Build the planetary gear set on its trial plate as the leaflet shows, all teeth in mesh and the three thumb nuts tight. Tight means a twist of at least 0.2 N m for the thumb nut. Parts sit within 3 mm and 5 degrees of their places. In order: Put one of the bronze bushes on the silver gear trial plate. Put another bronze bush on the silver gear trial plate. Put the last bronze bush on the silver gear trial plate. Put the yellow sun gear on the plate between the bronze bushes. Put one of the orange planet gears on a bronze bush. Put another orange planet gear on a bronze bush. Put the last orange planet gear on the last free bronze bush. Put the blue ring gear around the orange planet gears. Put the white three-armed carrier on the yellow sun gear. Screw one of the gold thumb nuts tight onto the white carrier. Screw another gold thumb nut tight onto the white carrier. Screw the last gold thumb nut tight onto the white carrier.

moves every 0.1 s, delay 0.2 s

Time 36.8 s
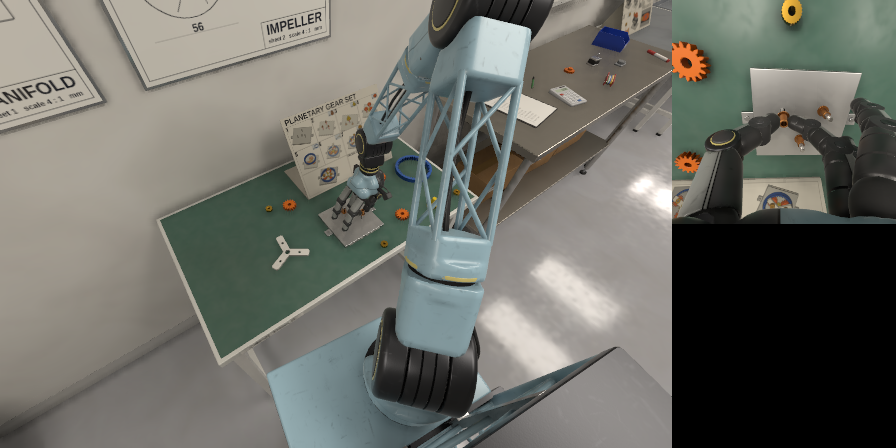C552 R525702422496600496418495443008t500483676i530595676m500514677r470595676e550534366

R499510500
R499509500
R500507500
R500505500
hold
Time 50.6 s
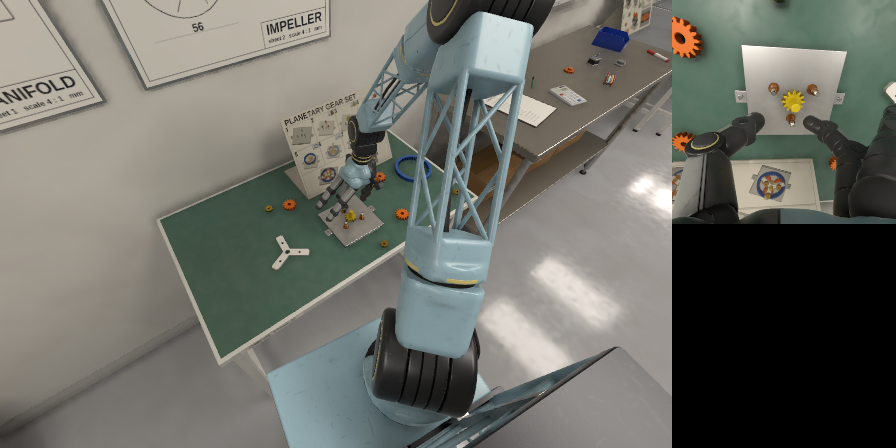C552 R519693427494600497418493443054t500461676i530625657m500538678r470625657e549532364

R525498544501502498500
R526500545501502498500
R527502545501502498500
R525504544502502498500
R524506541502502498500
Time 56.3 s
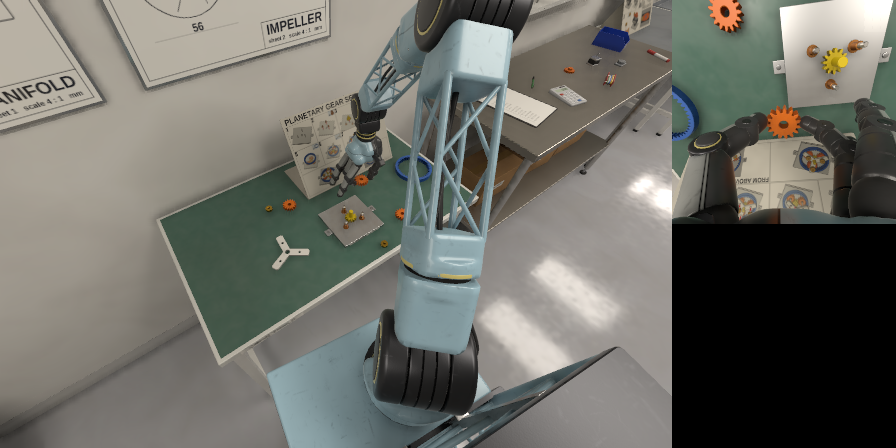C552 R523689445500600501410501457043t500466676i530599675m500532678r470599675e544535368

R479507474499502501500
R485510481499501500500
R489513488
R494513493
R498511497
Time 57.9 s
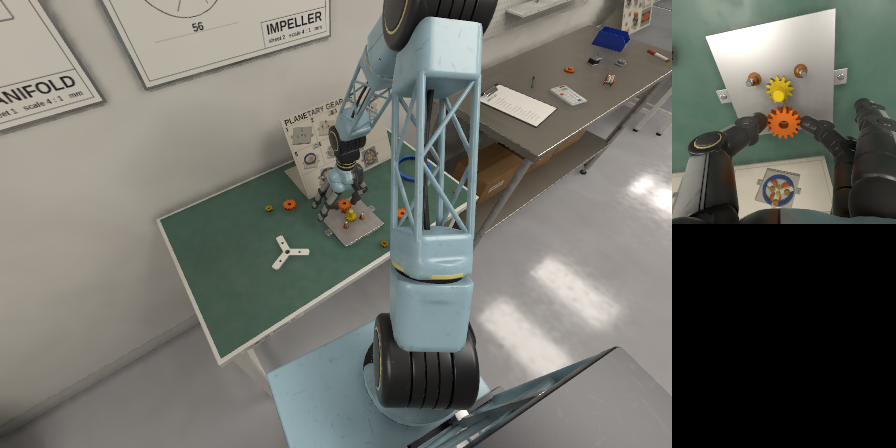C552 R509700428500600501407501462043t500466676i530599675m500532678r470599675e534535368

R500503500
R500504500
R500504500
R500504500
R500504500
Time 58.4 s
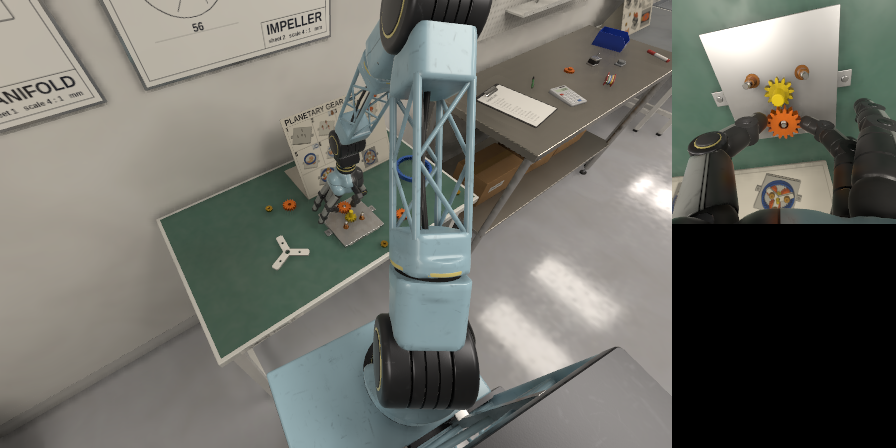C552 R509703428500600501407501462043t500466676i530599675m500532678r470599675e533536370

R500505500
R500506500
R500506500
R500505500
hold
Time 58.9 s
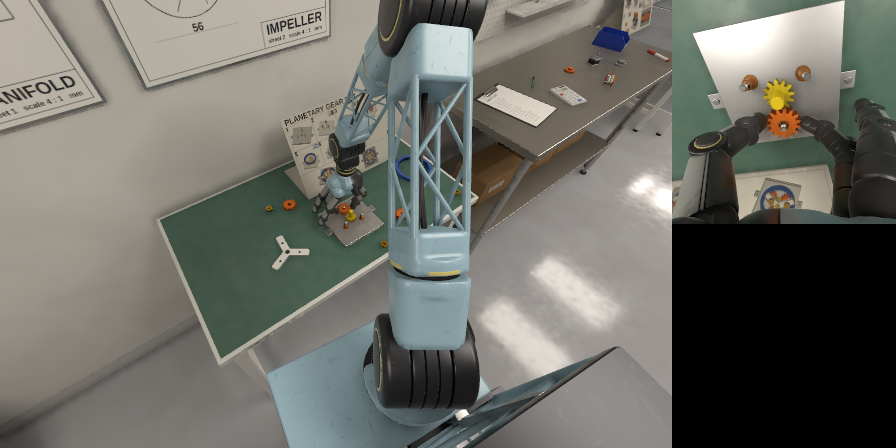C552 R509706428500600501407501462043t500466676i530599675m500532678r470599675e533538371

hold
Rt500506499m500491498
Rt500502500m500497500
Rt500499500m500501500
hold
Rt500499500m500501500
Rt500499500
Rt500497500m500503500
Rt500494500i500508495m500506500r500508495
Ri500514491r500514491
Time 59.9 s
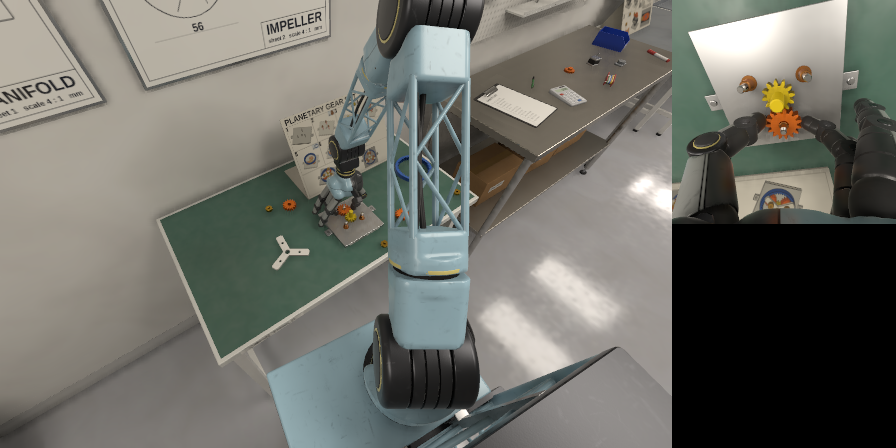C552 R509707428500600501407501462047t500464676i530599675m500534678r470599675e532539372

Ri500515490r500515490
R500499500i500516489r500515489
R500495500i500513490r500512491
R500490500r500509493
R499483500500501500500i500503497r500505496
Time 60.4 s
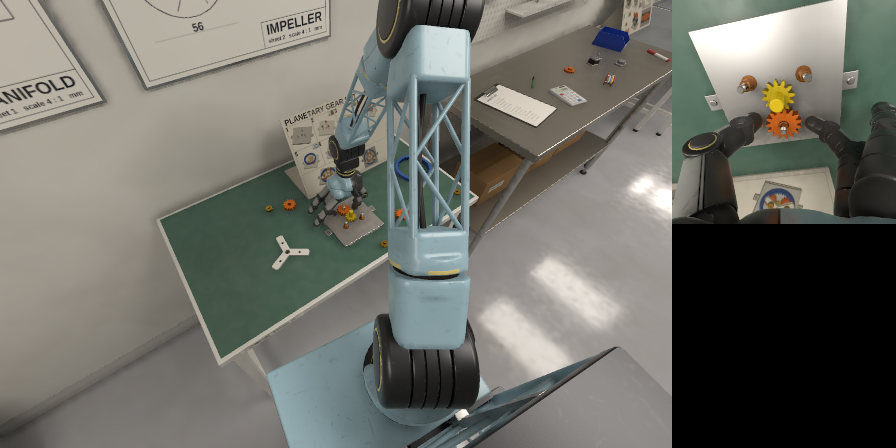C552 R509707428500600501407501462057t500459676i530619662m500539678r470617663e532539372

R495479500500503500500i500504496
R486478502500508500500
R476480504500514500500
R466484506499519500500i500503497
R460487507499522500500
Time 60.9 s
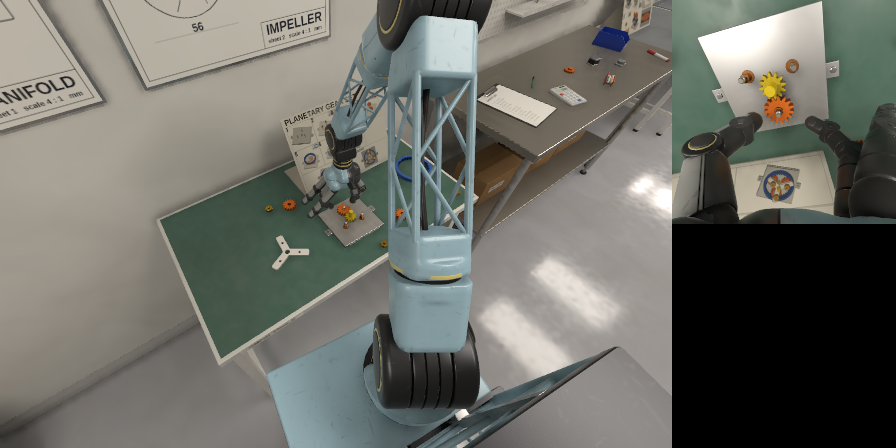C552 R505697429500600502405501470058t500458676i530621660m500539678r470624657e531534367

R458491507499525500500
R456494507500526500500i500503497e461504497
R455497508500526500500e461506498
R455499508500525500500i500503497e463509500
R457502507500525500500i500503497e466511501
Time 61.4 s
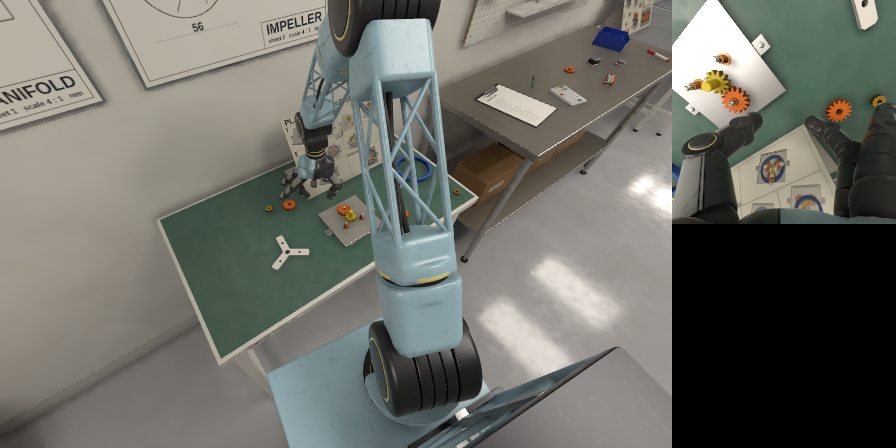C552 R484692432500600501401500514058t500458676i530619662m500539678r470624657e515533364

R460505507500523501500i500506495e468512501
R464507506500520501500
R470509505500517501500i500507493
R479512504500513500500i500503497
R487514502500508500500i500502498
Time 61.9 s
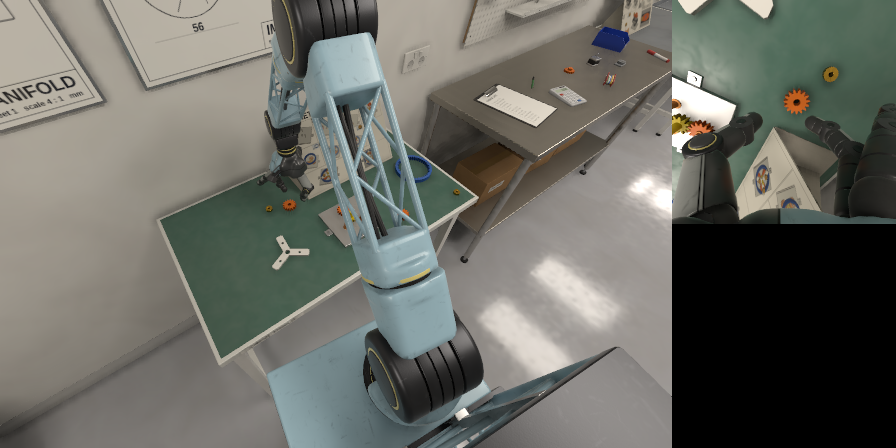C552 R464694436500600500414500551058t500458676i530622660m500539678r470624657e497539365

R494513501
R499510500i500504496
R500505500
hold
Ri500503497
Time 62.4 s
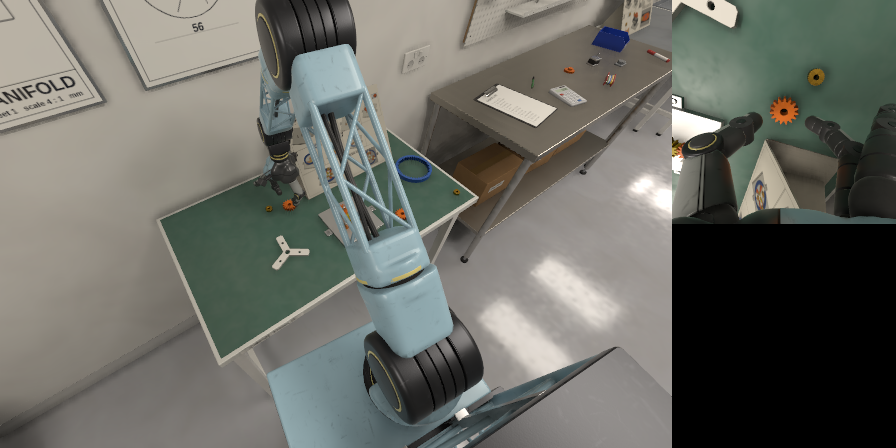C552 R458701437500600500421500562058t500458676i530622659m500539678r470624657e491545367

hold
R500500500
R500504500i500503497
R500508500
R500513501
R500516501i500503497
R500516500
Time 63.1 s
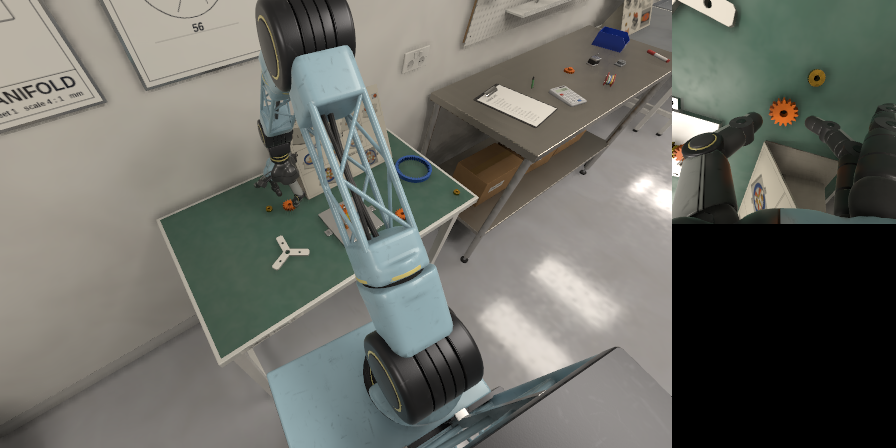C552 R458702437500600500421500561058t500458676i530620661m500539678r470624657e491546368

R500514500
R501511500i500503497
R501508500
Ri500503497
Ri500507494
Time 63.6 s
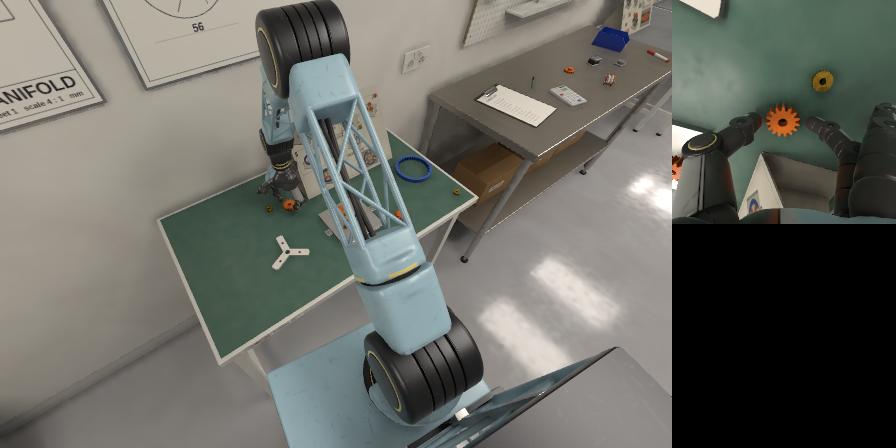C552 R458710437500600500421500561058t500458676i530619662m500539678r470624657e489551371

hold
Ri500508493
Rt500502500i500503497m500499500
Rt500505500m500496500
hold
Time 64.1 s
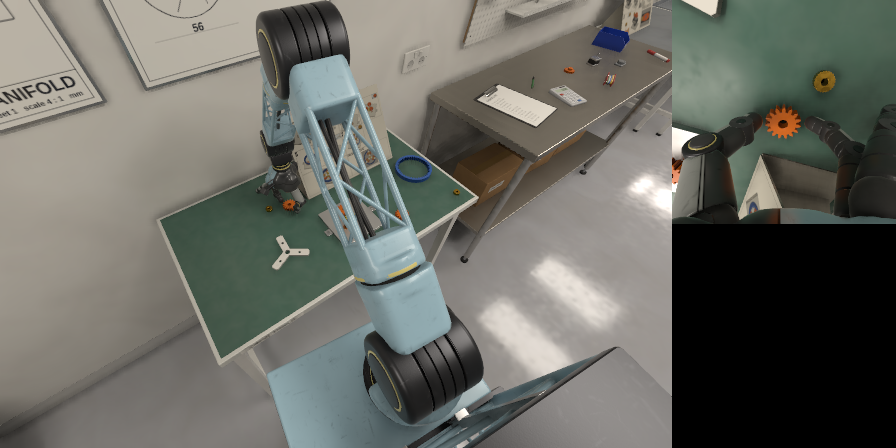C552 R458711437500600500421500561058t500458676i530624658m500539678r470624657e489551372

Rt500505500m500496500
Rt500505500m500496500
Rt500505500m500496500
Rt500505500m500496500
Rt500501500m500499500
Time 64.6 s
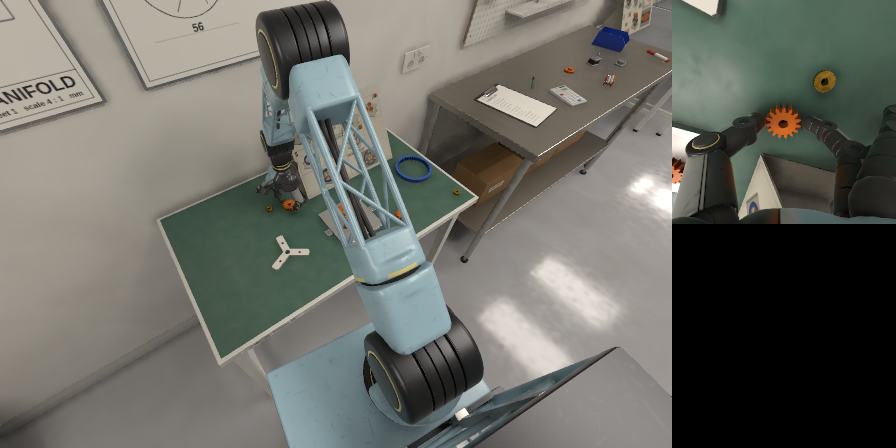C552 R458711437500600500421500561048t500463676i530625657m500535678r470624657e489551372

Rt500503499i500498502m500495499r500499501
Rt500506499i500493506m500490498r500496504
Rt500508498i500493506m500488497r500491507
R500498500i500492506r500491507
R500494500t500509498i500492506m500488497r500492506
R500487500i500492506r500492505
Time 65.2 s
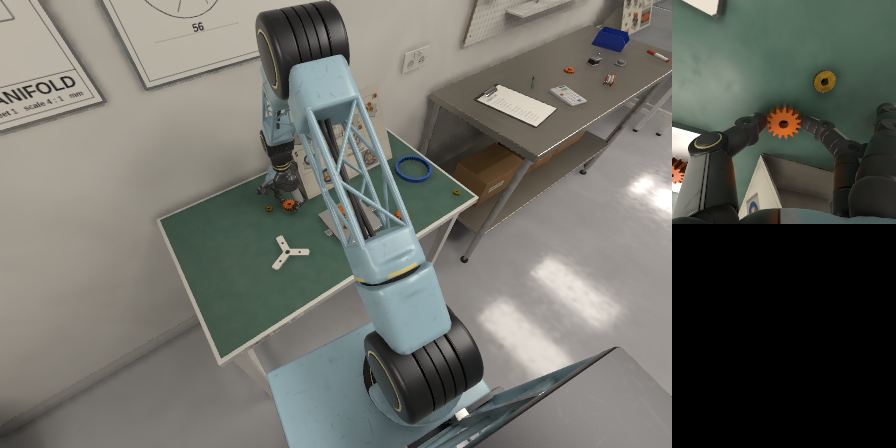C552 R458711437500600500421500561043t500466676i530619662m500532678r470618663e489551371

R501482499i500492505r500492505
R505478497i500492505r500492505
R511476495500499500500i500492505r500492505
R519474491500498500500i500492505r500492505
R526475487500497500500i500492504r500492504
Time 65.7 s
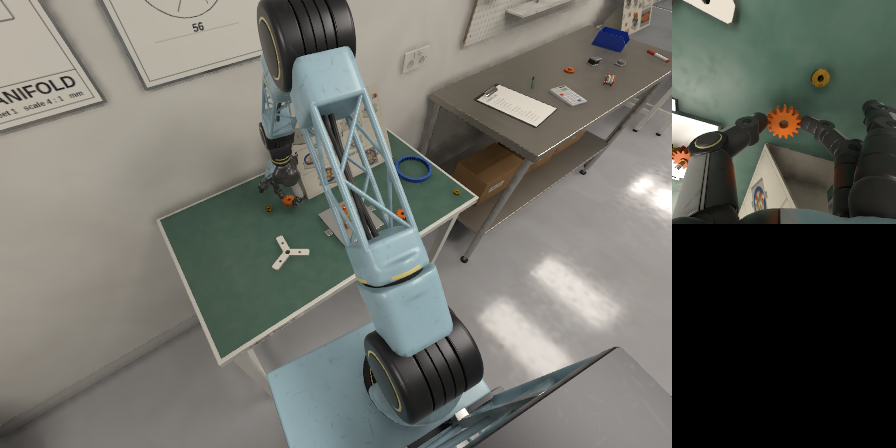C552 R459702436500600500421500561043t500466676i530607670m500532678r470606670e491546368

R534478483500496500500
R541481480500495500500
R544486478499495500500i500496501r500497501
R546490477499495500500
R546494477499494500500
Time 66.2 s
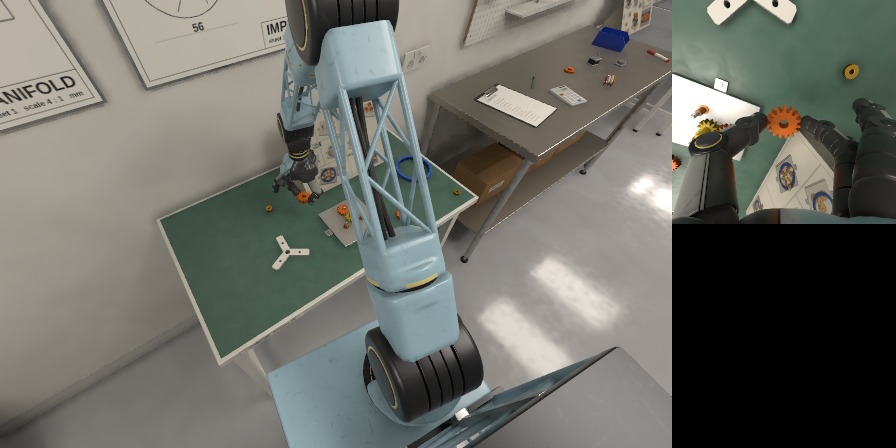C552 R476691428499600501417499555043t500466676i530597675m500532678r470597675e502533360

R546497477499494500500
R542500479500495499500
R537503481500496499500
R531506484499496500500
R527509487499497500500
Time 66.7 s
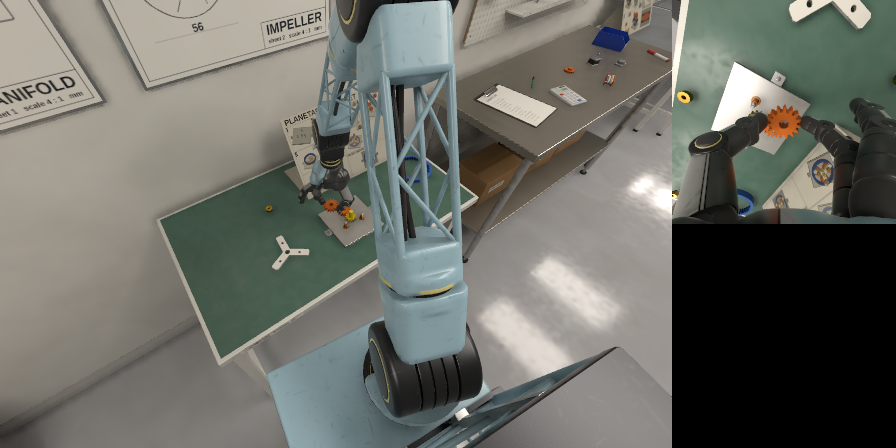C552 R499689416499600501412499547043t500466676i530594676m500532678r470595676e517524353

R520512491
R511514494500499499500
R504512498
R501509499
hold
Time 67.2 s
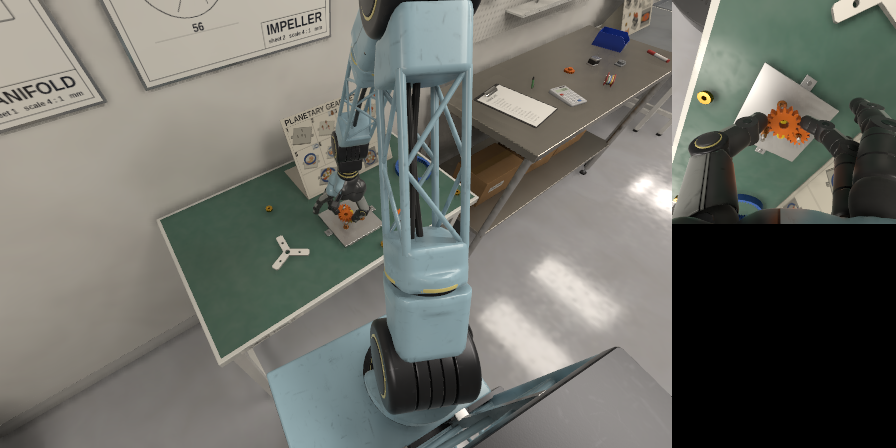C552 R510694411499600500410499543043t500466676i530594676m500532678r470595676e524524355

R500501500
hold
hold
R500505500
R501510499
R501512499499500499500
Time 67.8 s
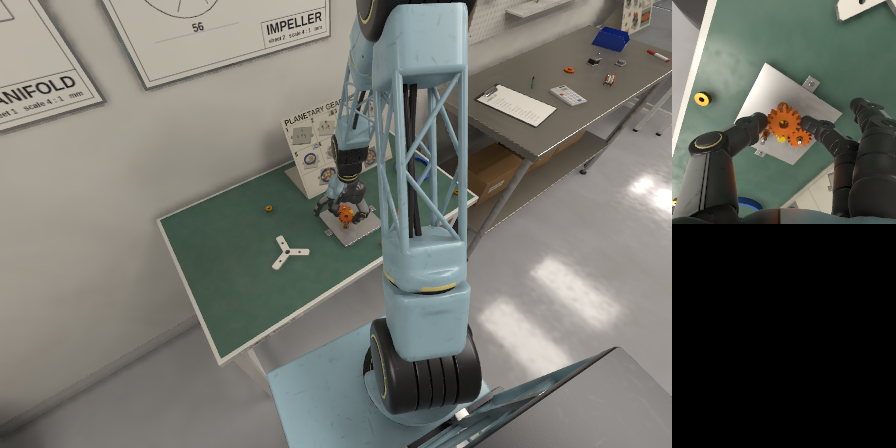C552 R510696411500600500410500543043t500466676i530594676m500532678r470595676e523525356

R500511499
R499509500
R500506500
R501505500
R500504500
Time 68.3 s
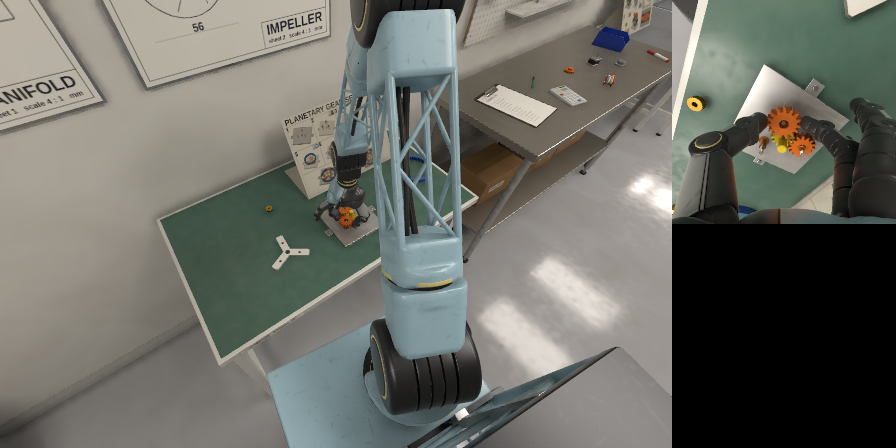C552 R510702411501600499410501543043t500466676i530594676m500532678r470595676e522529360

R500504500
R500503500
R500504500
R500504500
R500505500
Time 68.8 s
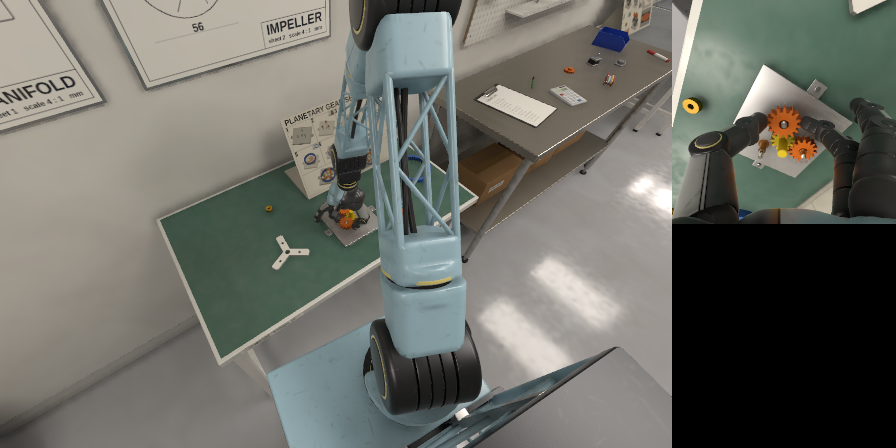C552 R510704411501600499410501543043t500466676i530594676m500532678r470595676e521530362

R500506500
R500506500
R500505500
hold
hold
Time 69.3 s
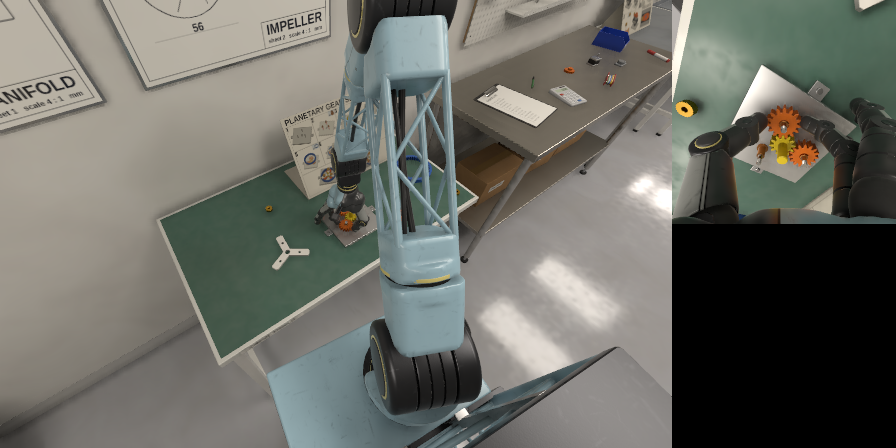C552 R510707411501600499410501543043t500466676i530594676m500532678r470595676e521532364

Rt500506498m500491498
Rt500502500m500497500
Rt500499500m500501500
hold
Rt500499500m500501500
Rt500499500m500501500
Rt500496500i500504498m500503500r500504498
Rt500493500i500513494m500506500r500512494
Rt500494500i500516491m500505500r500520489
Rt500497500i500520488r500520488
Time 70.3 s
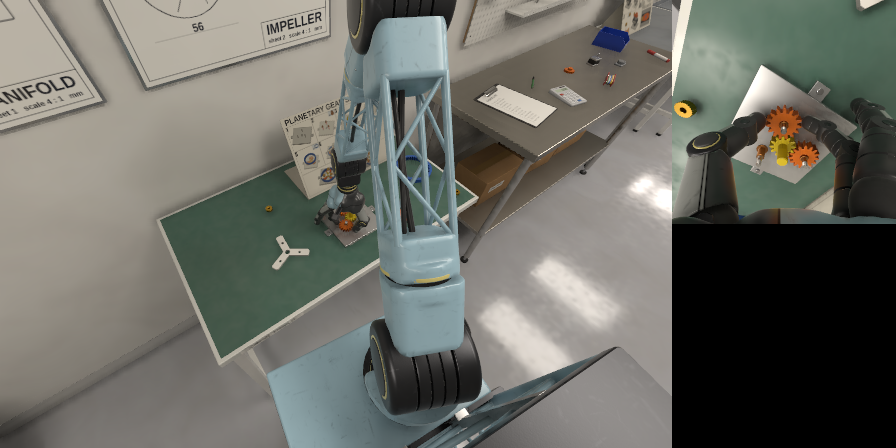C552 R510707411501600500410501543049t500463676i530596675m500535678r470597675e521533364

R500499500i500517488r500516489
R500495500i500513491r500510492
R501489500i500507494r500506495
R503482500500501500500i500504497
R507477502500502500500r500502498
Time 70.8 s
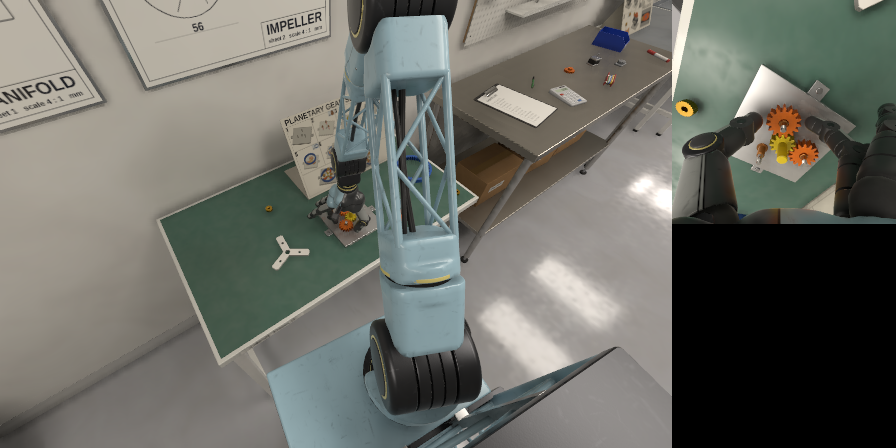C552 R510706411501600500410501543057t500459676i530622659m500539678r470622660e521532364

R517477505500506500500i500504496
R529480509500510500500i500502498
R540484513500514500500r500503497
R547488515500517500500i500503497
R551492515500518500500i500503497
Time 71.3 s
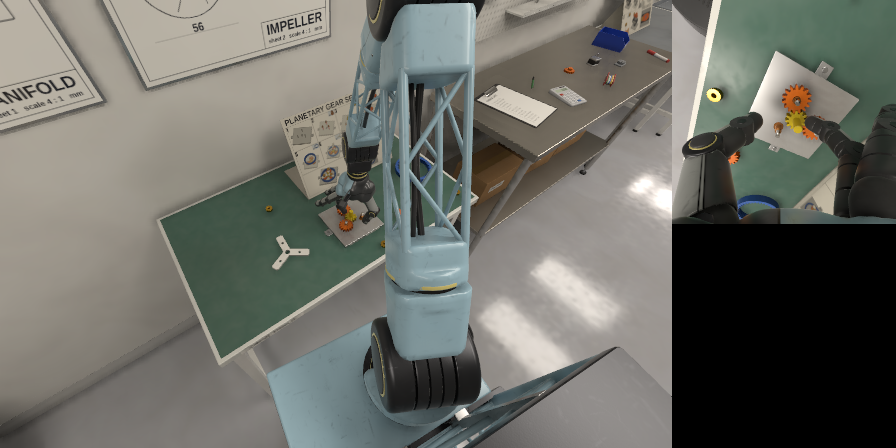C552 R519695414500600500415500553057t500459676i530623659m500539678r470622659e526526357

R551496516500518500500
R551500516500518500500
R549503515500517500500e517508510
R543506513500515500500e515510511
R536509511500513500500e513511512
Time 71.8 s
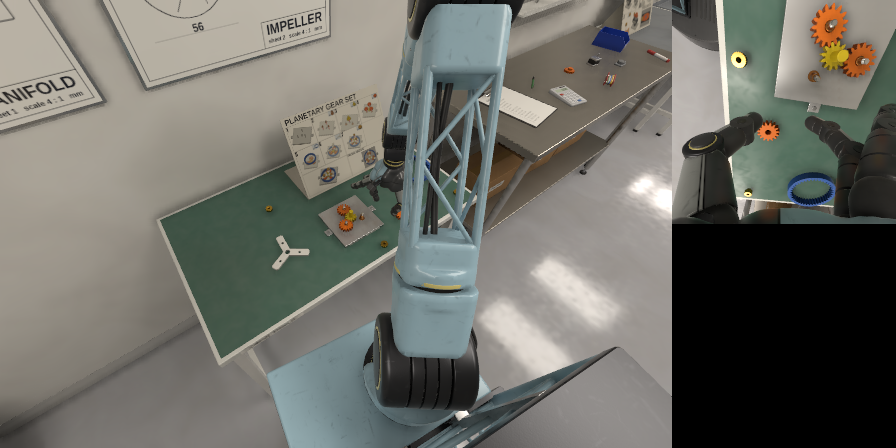C552 R546693422500600500437500578057t500459676i530622659m500539678r470622659e538526358

R526513508501510500500
R517515506501506500500
R508514502500503500500
R502511500
hold
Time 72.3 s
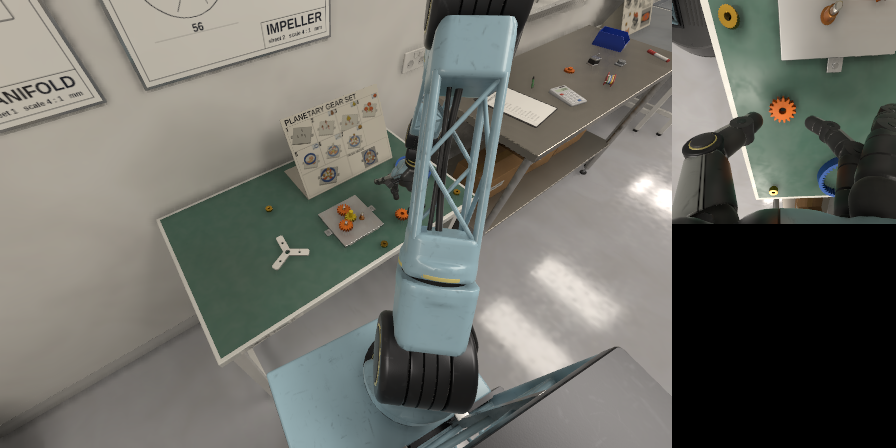C552 R561699426499600500452500588057t500459676i530622659m500539678r470622659e545532364

R500501500
hold
hold
R500504500
R500508500501500499500
R500513500
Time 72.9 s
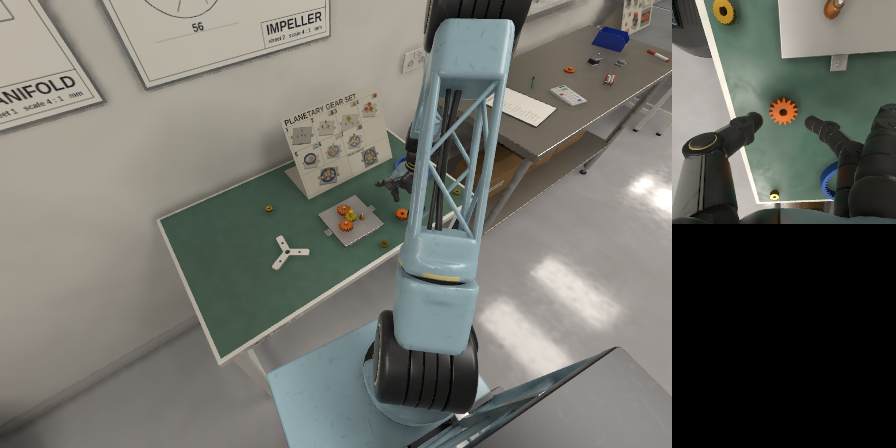C552 R561701426499600500453500588057t500459676i530622659m500539678r470622659e545534366

R499516500
R500516500
R500514500
R500511500
R500507500
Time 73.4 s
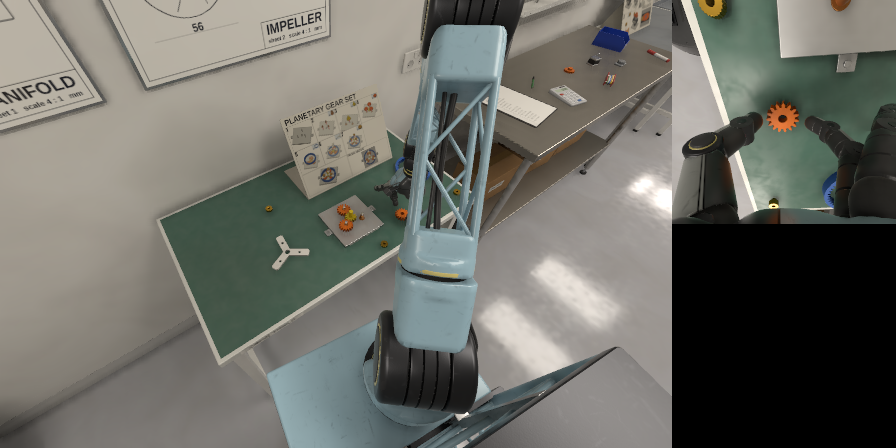C552 R561707426500600500453500588057t500459676i530622659m500539678r470622659e546538370

R500503500
hold
R500501500
hold
Rt500502500i500502498m500499500r500502498
Rt500505500m500495500
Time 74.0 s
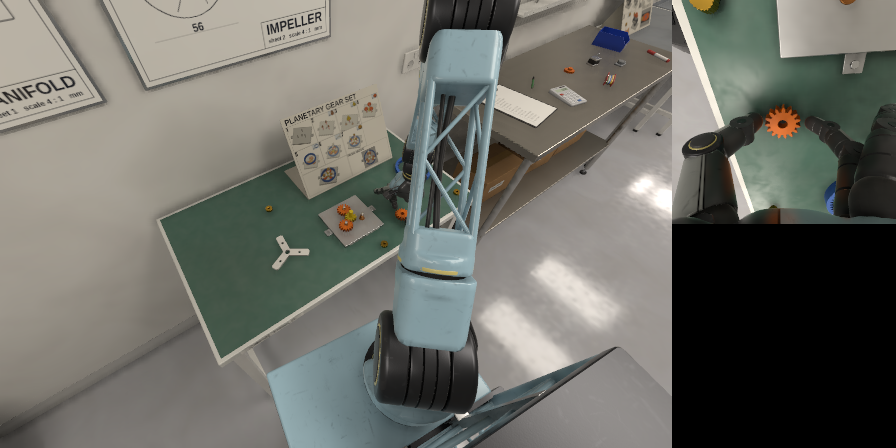C552 R561711427500600500453500588057t500459676i530622659m500539678r470622659e546540372

hold
Rt500505500i500503497
Rt500505500m500495500
Rt500505500
Rt500505500m500496500
Rt500501500m500499500
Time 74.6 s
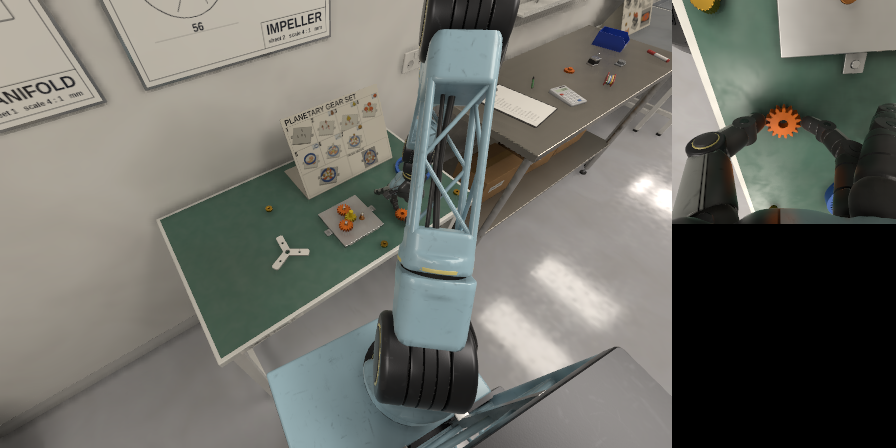C552 R561711427500600500453500588047t500463676i530621660m500533678r470621660e546540372

Rt500504499i500503498m500495499r500502498
Rt500507498i500499501m500490497r500498501
Rt500508498i500494505m500488497r500494505
R500498500i500492506r500493506
R500494500t500508498i500491507r500494504
R499487500i500493505r500495503
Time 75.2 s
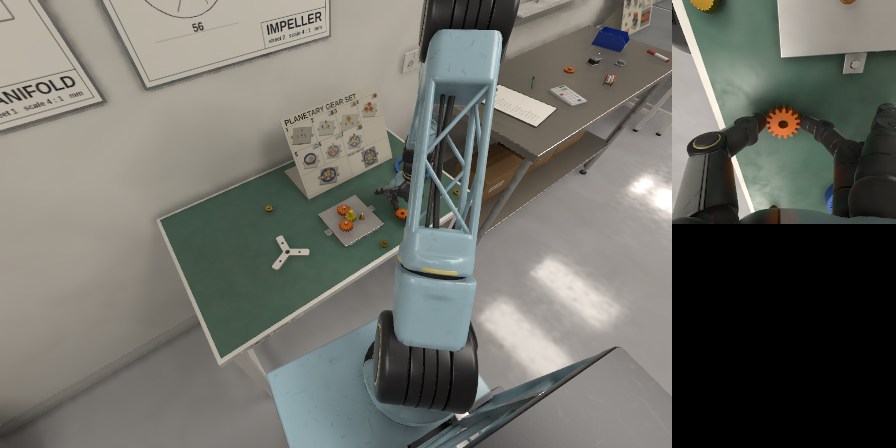C552 R561711427500600500453500588043t500465676i530618663m500531677r470615665e546540372

R498481500i500492505r500495503
R495476499i500495503r500493504
R490474498500501500500i500495503r500492505
R480472497500503500500i500494503r500493504
R471473496499505500500
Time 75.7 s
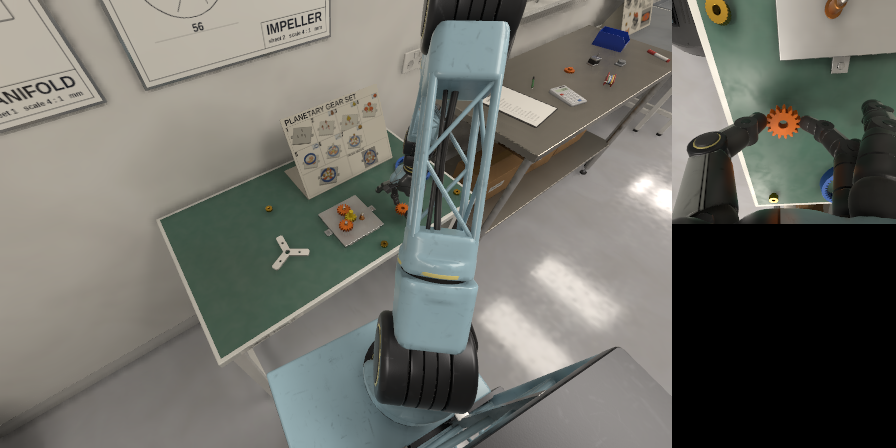C552 R560702426500600501453499588043t500465675i530607671m500531677r470606671e545535367

R461477495499506500500i500495503r500497501
R456483494499507500500i500495502r500497501
R454490494500507500500
R457496494500506500500r500496502
R463502496499506500500i500497501
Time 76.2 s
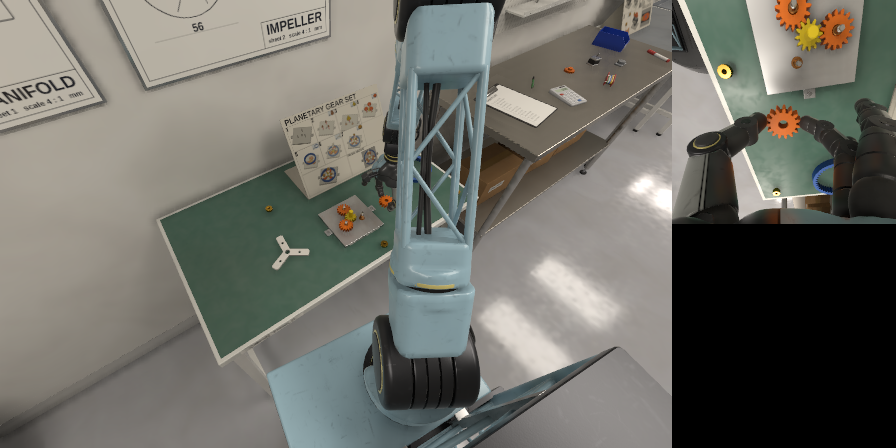C552 R541690424500600501462499593043t500465675i530598675m500531677r470598675e533526358

R469507496499505500500
R477512497500503500500
R486514498
R495512499500501501500
R499509500
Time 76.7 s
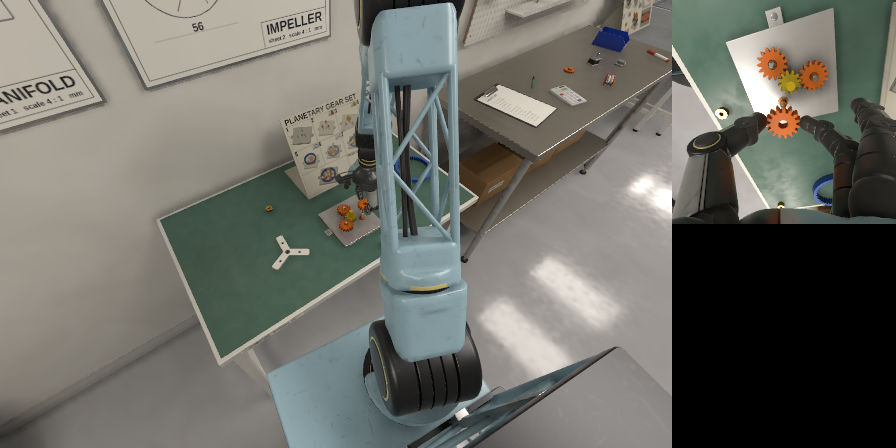C552 R525693422501600500470500595043t500465675i530595676m500531677r470595676e521526357

R500505500500500500500
hold
hold
hold
R500504499
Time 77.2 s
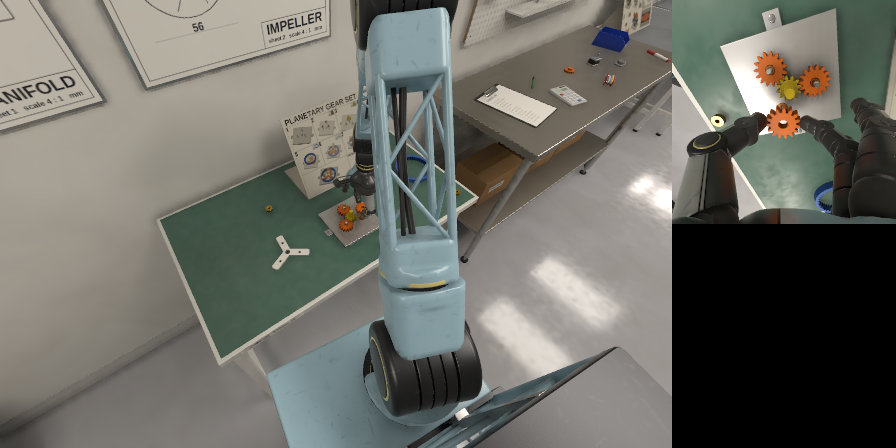C552 R524696422500600500471500596043t500465675i530595676m500531677r470595676e520529360

R500509499
R500512499
R501511500501500500500
R501508500
R500506499
R500505500
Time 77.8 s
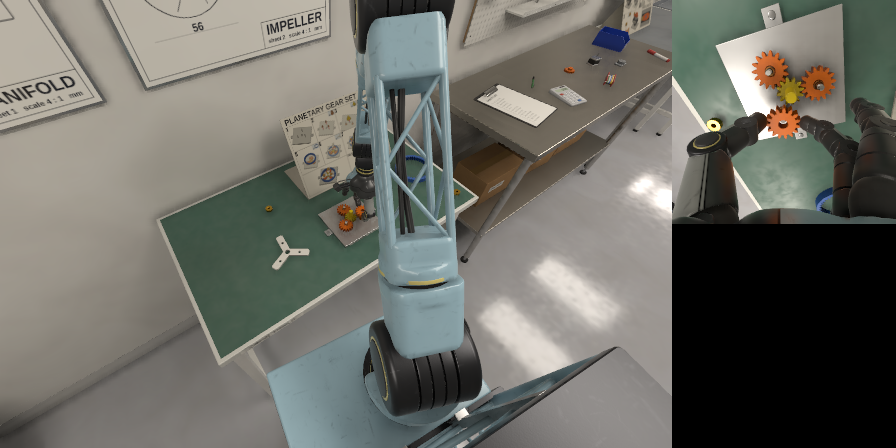C552 R524701421500600501470500596043t500465675i530595676m500531677r470595676e520531363

R500505500
R500504500
R500503500
R500503500
R500504500
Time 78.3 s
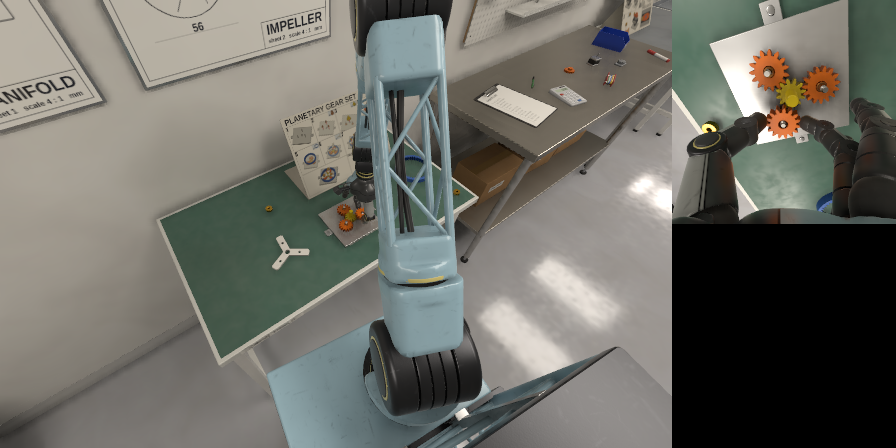C552 R524704421500600501471499596043t500465675i530595676m500531677r470595676e520533365

R500505500
R500506500
R500506500
R500505500
hold
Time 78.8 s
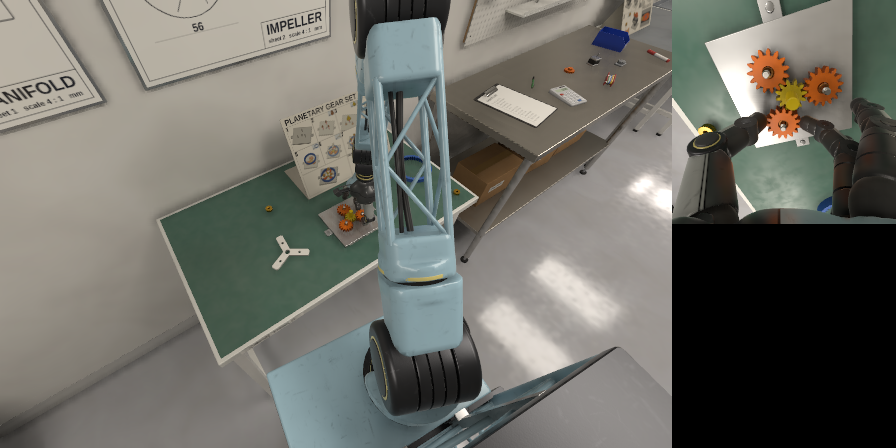C552 R524706421500600501471499596043t500465675i530595676m500531677r470595676e521534366

hold
Rt500506499m500492498
Rt500502500m500497500
Rt500499500m500501500
hold
Rt500499500
Rt500499500m500501500
Rt500497500m500503500
Rt500494500i500510495m500507500r500510495
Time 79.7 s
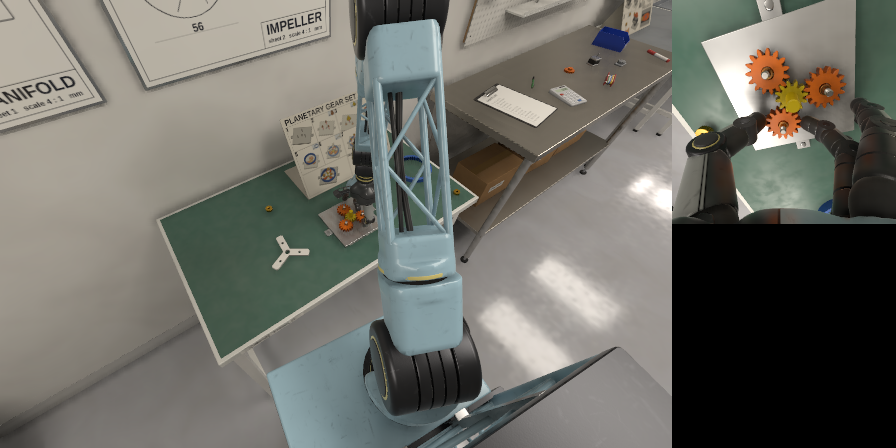C552 R524707421500600501471499596046t500463676i530595676m500533678r470595676e521535367

Ri500517491m500506500r500517491
Rt500497500i500517490r500521487
R500499500i500516489r500518487
R500494500i500513490r500512490
R500488499i500510493r500508493
R500481499i500506495
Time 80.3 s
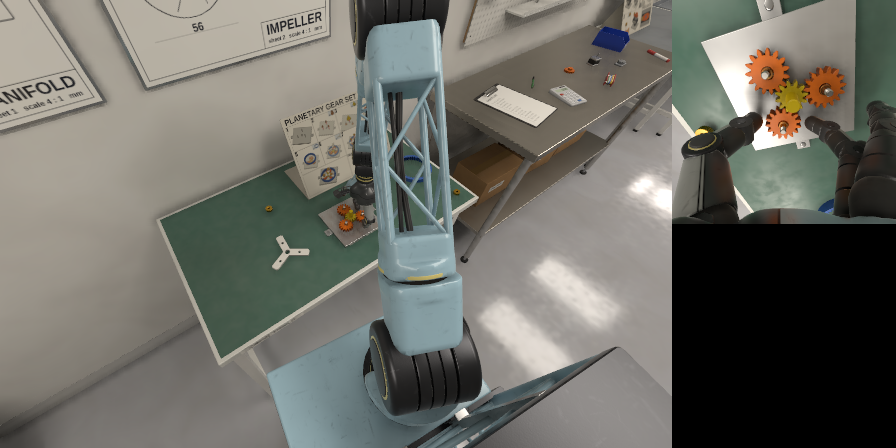C552 R524707421500600501471499596057t500459676i530613666m500539678r470616664e521535367

R500476500i500503497
R500478501
R500483500i500503497r500501499
R500491500i500503497
Ri500503497
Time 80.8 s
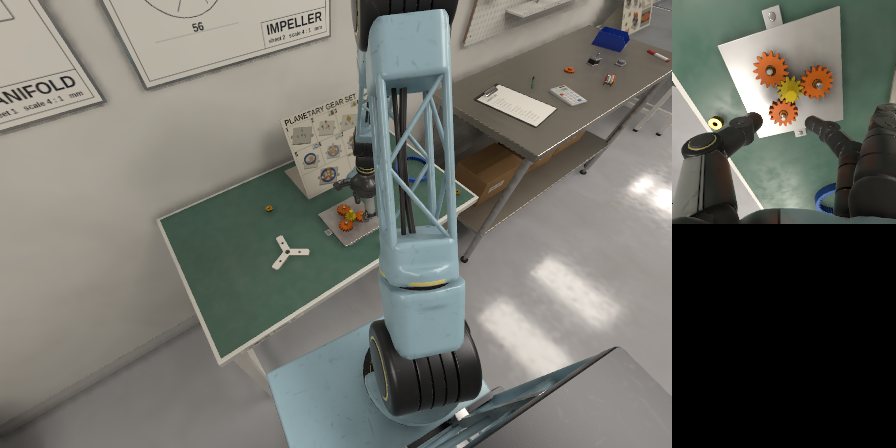C552 R524698422500600501471499596058t500459676i530620661m500540678r470624658e521529361

hold
Ri500506495
Ri500505496
Rt500492503i500505496m500507503
Rt500476505m500524504
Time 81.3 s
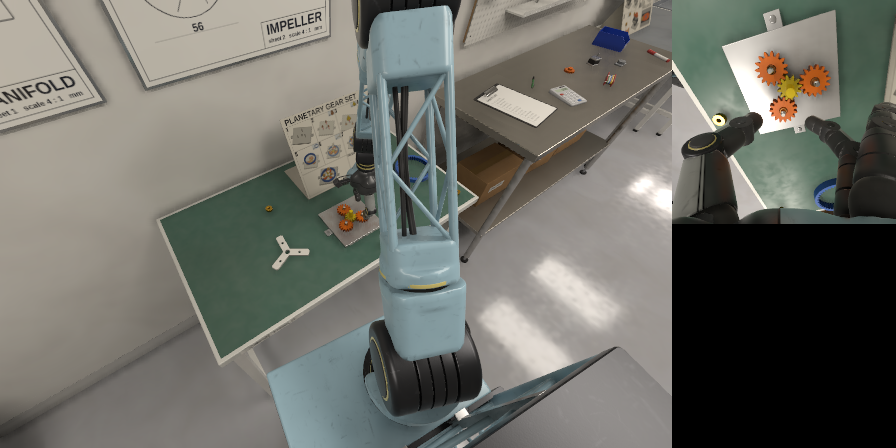C552 R524695421500600501471499596058t500459676i530619662m500540678r470624657e521528359

Rt500460503i500502498m500539502
Rt500457498i500502498m500538499
Rt500470496i500503497m500528496
hold
Rt500493497
